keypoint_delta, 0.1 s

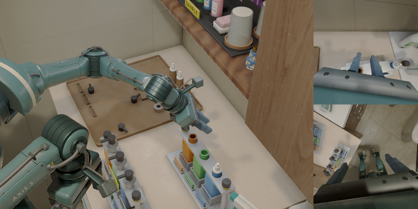R -161 710 472, 0 100 0, -39 0 -92, 110. L 130 873 861, 67 74 8, 11 0 -99, 28. Base. Camera 1063, -1 67 74, 100 2 0

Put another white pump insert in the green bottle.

R500500500 L492505546503500529486500526 B500500500
